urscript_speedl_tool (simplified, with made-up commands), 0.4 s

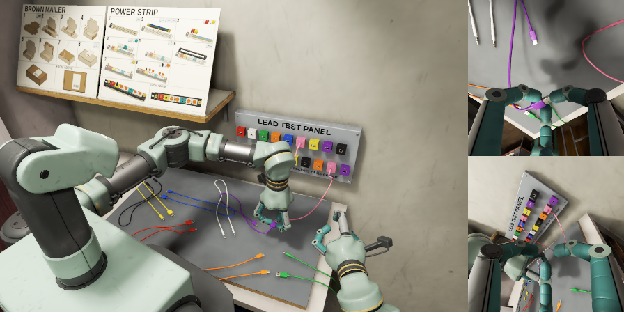R 225 611 576, 5 11 99, 0 99 -11, 26, tips 0 -21 132, 18 11 133, -18 10 133. L 87 712 676, -1 100 -3, 58 3 81, 16, tips 0 15 132, 15 -8 132, -14 -8 132. Base. Camera 799, -3 56 83, 100 6 0

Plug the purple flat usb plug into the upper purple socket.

right: speedl(in_tool([-0.199, 0.028, 0.054, 0.02, -0.21, -0.02]), a=5)
right: rq_move(208)
right: set_thumb([0.000, 0.000, 0.000])
right: set_index([0.000, 0.000, 0.000])
right: set_middle([0.000, 0.000, 0.000])
left: speedl(in_tool([0.152, -0.051, -0.031, 0.07, -0.06, -1.20]), a=5)
left: rq_move(253)
left: set_thumb([0.000, 0.000, 0.000])
left: set_index([0.000, 0.000, 0.000])
left: set_middle([0.000, 0.000, 0.000])
set_base([0.000, 0.000, 0.000])
